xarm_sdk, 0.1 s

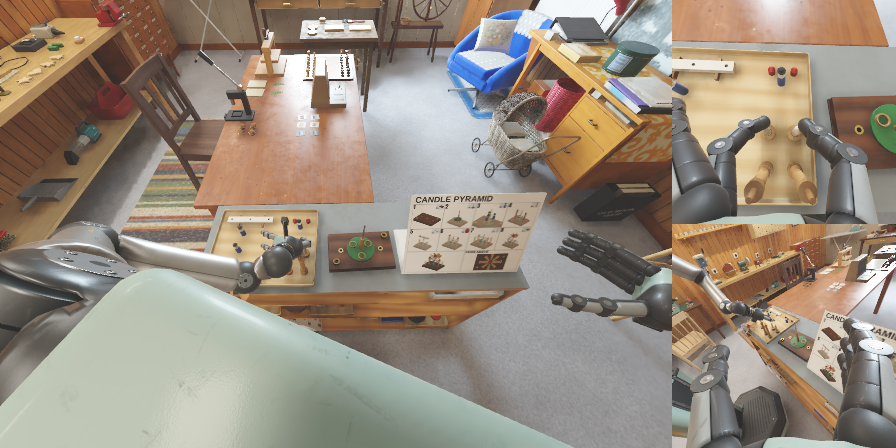R 426 -282 445, 25 93 -27, 94 -30 -14, 126, tips 0 -75 145, 23 74 147, 0 74 147, -23 74 147. L 452 313 124, 65 24 -72, 34 -94 -2, 32, tips 0 26 145, 23 -102 129, 0 -24 147, -23 -103 129. Base. Head 22 56. Camera 119 26 836, 52 21 -83, 38 -93 0
right.set_servo_cartesian([426.3, -282.4, 445.4, -152.2, -72.2, 46.0])
right.set_gripper_position(850)
right.move_thumb(0.0, -75.3, 145.1)
right.move_index(23.0, 73.6, 146.7)
right.move_middle(0.0, 73.6, 146.7)
right.move_ring(-23.0, 73.6, 146.7)
left.set_servo_cartesian([451.6, 313.2, 124.1, -178.7, -43.7, 18.8])
left.set_gripper_position(215)
left.move_thumb(0.0, 25.8, 145.0)
left.move_index(23.0, -102.2, 129.1)
left.move_middle(0.0, -23.8, 146.8)
left.move_ring(-23.0, -102.8, 128.9)
base.move(0.0, 0.0, 0.0)
head.move(22.0, 55.9)

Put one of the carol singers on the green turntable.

right.set_servo_cartesian([425.9, -282.2, 445.3, -152.4, -72.2, 46.2])
left.set_servo_cartesian([433.4, 362.7, 115.6, -179.3, -44.1, 22.3])
left.set_gripper_position(216)
left.move_thumb(0.0, 25.9, 145.0)
left.move_index(23.0, -101.9, 129.4)
left.move_middle(0.0, -23.9, 146.8)
left.move_ring(-23.0, -102.2, 129.1)
head.move(21.9, 55.7)
